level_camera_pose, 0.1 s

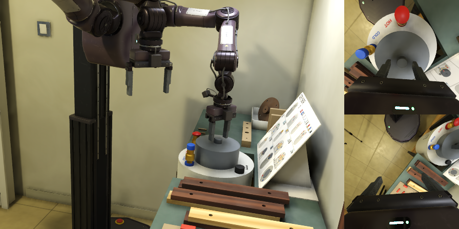R -54 273 1044, 0 100 -1, 88 1 48, 110. L 207 491 1256, 0 100 0, 83 0 55, 60. Base. Camera 1430, 2 31 95, 100 -6 0
R486568511500600499588501548110 L552623564500600500583500555060 B500500500

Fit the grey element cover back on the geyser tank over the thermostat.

L552616564500600500583500555060
